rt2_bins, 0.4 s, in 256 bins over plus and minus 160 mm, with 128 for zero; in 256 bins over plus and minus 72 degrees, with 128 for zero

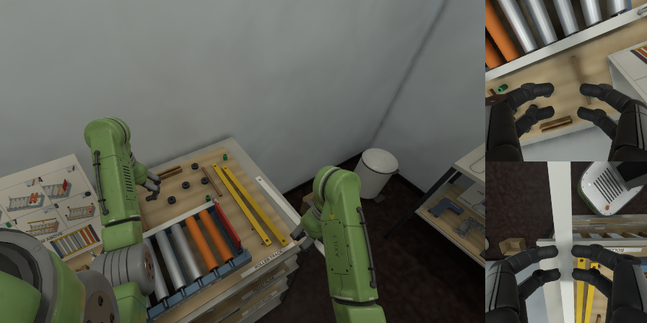R 451 -95 995, 1 1 -100, -71 70 0, 15, tips 18 -17 130, 18 14 129, -18 15 130, -18 -16 130. L 445 424 1030, 0 0 -100, -38 93 0, 32, tips 19 24 131, 18 -23 131, -18 -24 131, -18 24 130. Base. Head 14 47. Camera 110 21 1647, 66 16 -73, 24 -97 0

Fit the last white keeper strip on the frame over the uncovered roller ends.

0 128 128 132 128 128 128 254 128 128 128 128 128 128 128 128 128 128 128 128 128 128 128 128 128 128 189 128 128 128 128 128 128 128 128 128 128 128 128 128 128 128 128 128
